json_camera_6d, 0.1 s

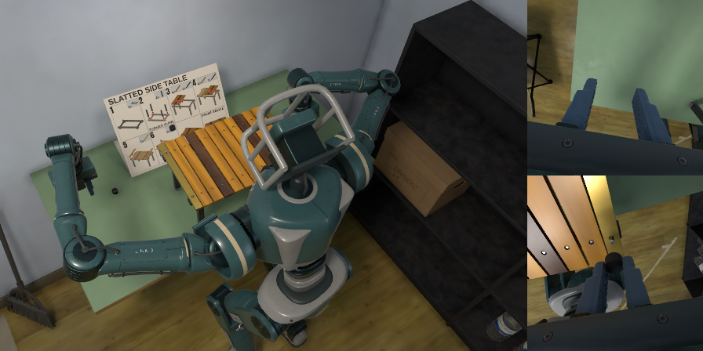R 119 -118 1498, 6 75 66, 85 -38 35, 19. L -516 54 1328, -7 59 80, 83 -41 37, 42. Base. Camera 1416, 7 -58 -81
{"right": {"position": [0.119, -0.118, 1.498], "rotation": [-0.518, -0.542, 0.662, 0.853, -0.383, 0.354], "gripper": 0.019}, "left": {"position": [-0.516, 0.054, 1.328], "rotation": [-0.547, -0.697, 0.463, 0.834, -0.406, 0.374], "gripper": 0.042}, "base": [0.000, 0.000, 0.000]}

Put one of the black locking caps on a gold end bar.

{"right": {"position": [0.118, -0.111, 1.508], "rotation": [-0.518, -0.542, 0.662, 0.853, -0.383, 0.354], "gripper": 0.000}, "left": {"position": [-0.516, 0.054, 1.328], "rotation": [-0.547, -0.697, 0.463, 0.834, -0.406, 0.374], "gripper": 0.042}, "base": [0.000, 0.000, 0.000]}
